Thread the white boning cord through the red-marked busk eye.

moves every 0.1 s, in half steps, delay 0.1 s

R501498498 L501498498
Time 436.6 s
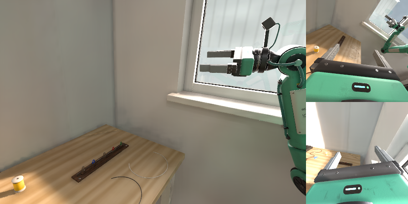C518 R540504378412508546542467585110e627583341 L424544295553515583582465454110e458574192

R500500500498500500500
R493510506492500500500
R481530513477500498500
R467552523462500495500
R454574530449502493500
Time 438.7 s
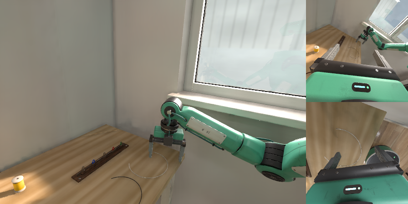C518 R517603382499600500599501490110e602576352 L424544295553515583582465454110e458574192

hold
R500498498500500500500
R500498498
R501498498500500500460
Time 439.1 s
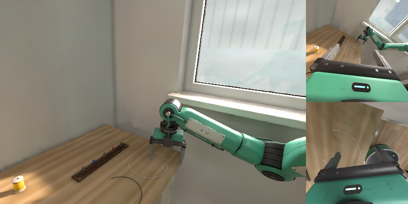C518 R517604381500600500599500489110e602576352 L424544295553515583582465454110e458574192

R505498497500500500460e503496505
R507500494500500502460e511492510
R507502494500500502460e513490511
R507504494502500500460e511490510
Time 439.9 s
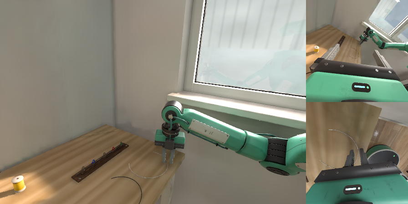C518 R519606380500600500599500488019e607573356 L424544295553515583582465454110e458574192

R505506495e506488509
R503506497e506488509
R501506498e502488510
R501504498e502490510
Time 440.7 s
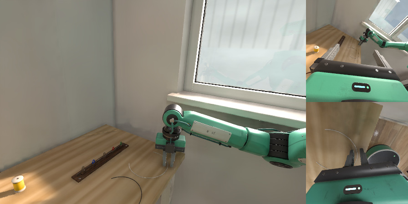C518 R519609380500600500599500488019e610569358 L424544295553515583582465454110e458574192

R501504498
R501502498
R501504498
R501498498
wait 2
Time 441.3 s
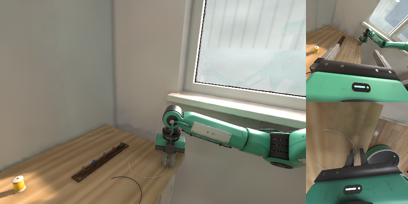C518 R520610379500600500599500488019e610570358 L424544295553515583582465454110e458574192

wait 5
R500500498500500500481
hold
hold
hold
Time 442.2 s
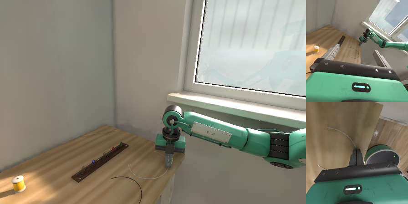C518 R520610379500600500599500488001e610570358 L424544295553515583582465454110e458574192

hold
hold
R498494499500500508500
R492486500498498515500
R482480503496500524500
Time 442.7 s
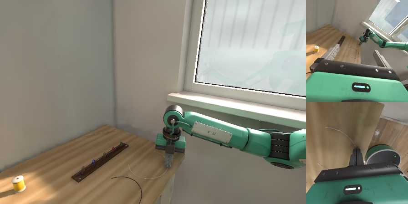C518 R519609380495600499599505489001e611570358 L424544295553515583582465454110e458574192

R469480506493500531500
R460482506492500533500
R458482507492500533500
R464488505493500531500
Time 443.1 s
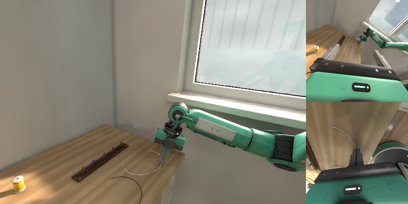C518 R511605381473596493596526487001e613572356 L424544295553515583582465454110e458574192

R474492505496500526500
R486494502498500515500
R496496499500500506500
hold
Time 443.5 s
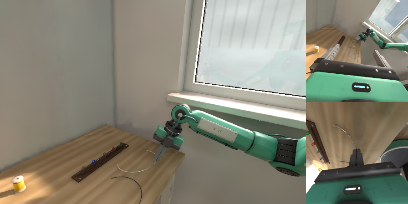C518 R507604382461592491592537487001e614573354 L424544295553515583582465454110e458574192

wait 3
R501496496
hold
hold
R501498498
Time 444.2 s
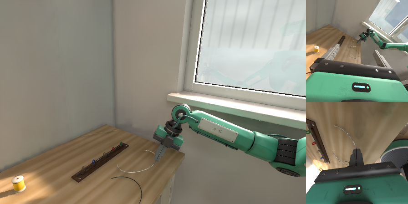C518 R507604381461592491592538487001e614573354 L424544295553515583582465454110e458574192

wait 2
R488492493504496501500
R472488489510492499500
R453486485516486500500
R438488483521482501500
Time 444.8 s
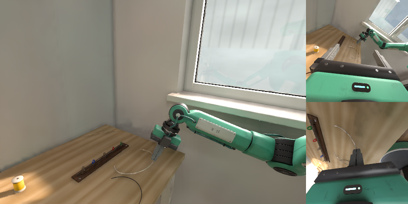C518 R501602380461592495592538495001e610573355 L424544295553515583582465454110e458574192

R430492483521482501500
R430500485521482501500
R439504489519484501500
R453506493515488500500
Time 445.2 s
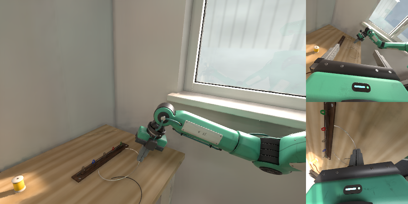C518 R487603377461592504592538513001e598573355 L424544295553515583582465454110e458574192

R466504494508494500500
R476504494
R486502495
hold
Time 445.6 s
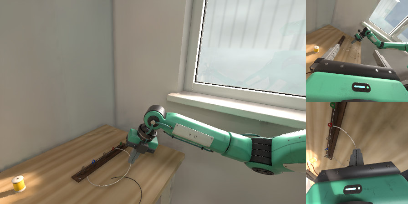C518 R481604376461592506591537517001e593573355 L424544295553515583582465454110e458574192

hold
hold
hold
R500498506498492500500
R495498514496486499500
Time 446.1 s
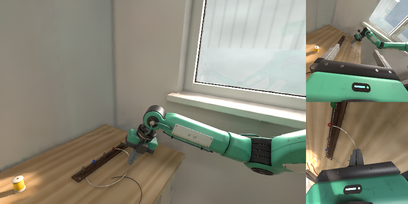C518 R481604376461592505591538519001e592573355 L424544295553515583582465454110e458574192

R493498512496488499500
R494498508498490500500
R495498505500488500500
R494496508500488502500
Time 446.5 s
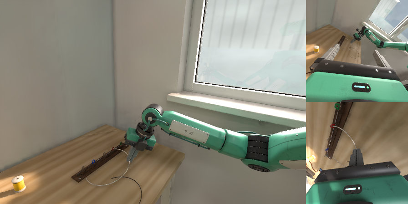C518 R480604379461592500589538525001e591572356 L424544295553515583582465454110e458574192

R495498505500492502500
hold
hold
hold
R497500505503492497500
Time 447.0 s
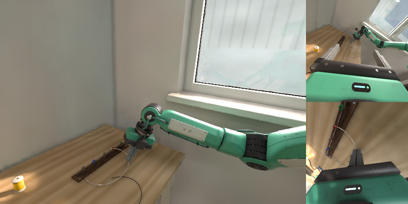C518 R479604380461592498588538529001e590571356 L424544295553515583582465454110e458574192

R492504510509484496500
R487506516513476495500
R484506519515472492500
R481502521516470492500
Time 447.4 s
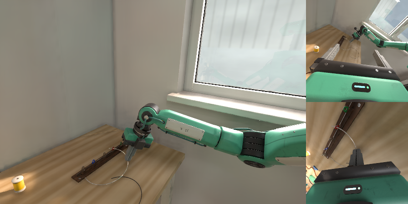C518 R476605382464593499584533543001e585568358 L424544295553515583582465454110e458574192

R478500520517470494500
R480500520517470494500
R480498520516468492500
R478494520516468492500
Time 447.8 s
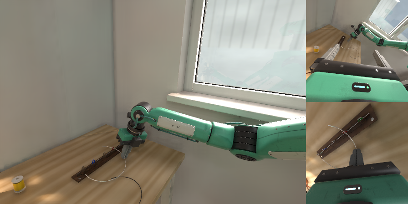C518 R472606387469595503573522565001e578563360 L424544295553515583582465454110e458574192

R476492519517470494500
R476492519517470494500
R475492517515472494500
R478492512513476495500
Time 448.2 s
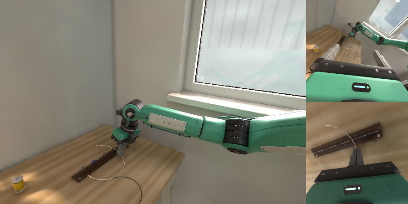C518 R466605391473596508557509582001e570558360 L424544295553515583582465454110e458574192

R485492508509482496500
hold
hold
hold
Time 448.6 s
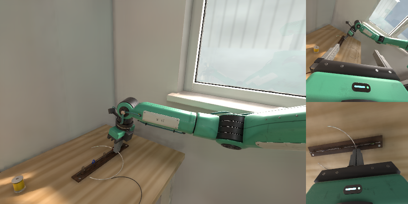C518 R463604393475596510548503588001e568556360 L424544295553515583582465454110e458574192

hold
hold
R501498498502500500521
hold
hold
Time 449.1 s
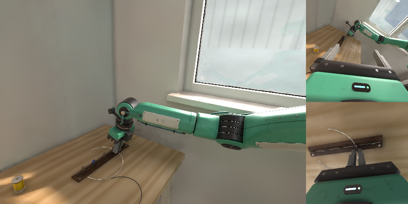C518 R463604393475596511548503588022e568556360 L424544295553515583582465454110e458574192

hold
R501490498500500502509
R505476495
R507456488501500504515e507500502
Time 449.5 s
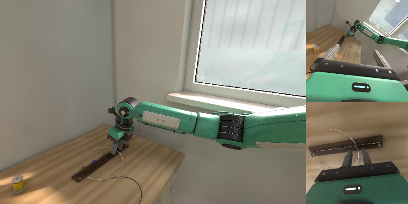C518 R463603393474596511548503588030e568556360 L424544295553515583582465454110e458574192

R505436478504500507500
R497424466504500507516
R487416456504500507500
R480424454504500507515
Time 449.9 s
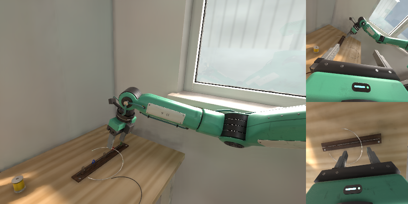C518 R463590387470594513548503588062e571555362 L424544295554515583582465454110e458574192

R479442460504500507500
R485464473
R495484487
hold
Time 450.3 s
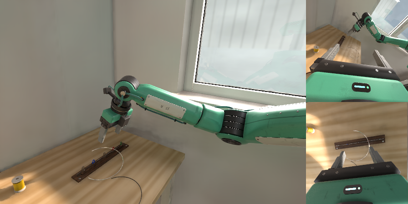C518 R460579380466593515548503588077e569553363 L424544295554515583582465454110e458574192

hold
hold
hold
hold
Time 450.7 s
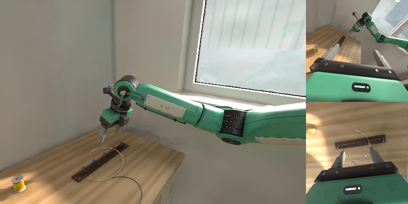C518 R460579380466593515548503588077e569553363 L424544295554515583582465454110e458574192

hold
hold
hold
